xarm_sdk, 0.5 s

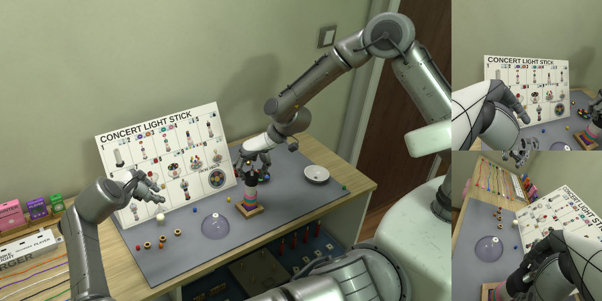R 606 0 158, 0 0 -100, 63 77 0, 36, tips 14 24 134, 26 75 135, 7 75 135, -11 44 66. L 609 322 246, -11 -69 -71, -99 16 0, 13, tips 15 -30 134, 16 -71 135, 7 -47 80, -11 -43 71. Base. Camera -137 686 986, 64 -50 -59, -60 -80 3
right.set_servo_cartesian([605.8, -0.1, 158.0, -180.0, 0.1, 140.7])
right.set_gripper_position(291)
right.move_thumb(14.2, 23.6, 133.9)
right.move_index(25.6, 75.3, 135.3)
right.move_middle(6.9, 75.4, 135.4)
right.move_ring(-10.6, 43.8, 65.7)
left.set_servo_cartesian([608.5, 322.4, 245.6, -180.0, -44.7, -99.3])
left.set_gripper_position(108)
left.move_thumb(15.2, -29.9, 133.8)
left.move_index(16.3, -71.5, 135.2)
left.move_middle(6.8, -46.9, 79.9)
left.move_ring(-10.7, -43.3, 71.5)
base.move(0.0, 0.0, 0.0)

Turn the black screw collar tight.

right.set_servo_cartesian([605.7, 0.3, 158.1, -180.0, 0.1, 125.5])
right.set_gripper_position(171)
right.move_thumb(15.0, 40.8, 130.1)
right.move_index(24.5, 67.2, 133.5)
right.move_middle(6.5, 66.4, 132.6)
right.move_ring(-10.6, 45.5, 60.8)
left.set_servo_cartesian([608.2, 323.0, 245.6, -180.0, -44.7, -99.2])
left.set_gripper_position(103)
left.move_thumb(15.1, -29.5, 133.8)
left.move_index(16.3, -70.8, 135.1)
left.move_middle(6.6, -47.1, 79.9)
left.move_ring(-10.6, -43.3, 71.1)
